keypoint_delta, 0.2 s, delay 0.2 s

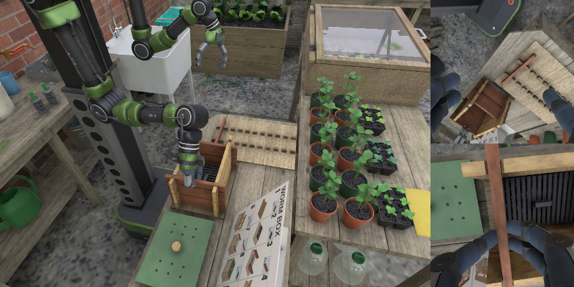R -102 690 512, 2 100 7, 26 -7 96, 7, tips 0 -12 145, 12 11 146, -12 12 146. L -44 561 1052, -18 92 -35, 92 28 27, 100, tips 0 59 146, 12 -58 147, -12 -58 147. Base. Camera 864, -3 71 70, 100 4 0

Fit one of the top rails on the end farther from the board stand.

R500501500502499505499500496t500499500i500501500m500501500 L500500500496499499504501501t500500500i500500500m500500500 B500500500
